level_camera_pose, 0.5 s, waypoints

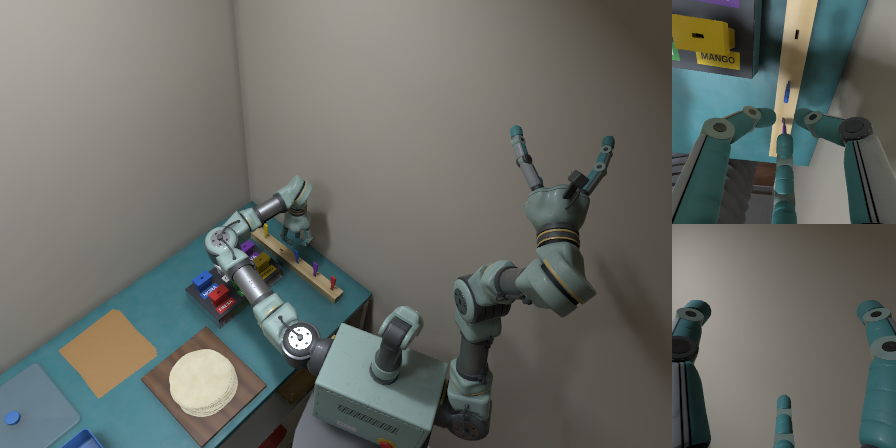R 400 552 638, 16 -18 97, 90 44 -6, 142, tips 0 -82 147, 71 41 147, -71 41 147. L -40 1358 1070, 0 100 -1, 6 1 100, 22, tips 0 20 147, 16 -8 147, -16 -8 146. Base. Camera 1533, 5 76 64, 100 -7 0
R600638409516482597590544494142t500500500i500500500m500500500 L490840517500600499506501600022t500500500i500500500m500500500 B500500500

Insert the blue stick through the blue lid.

L491849518500600500519500598027t500501500i502499500m498498501
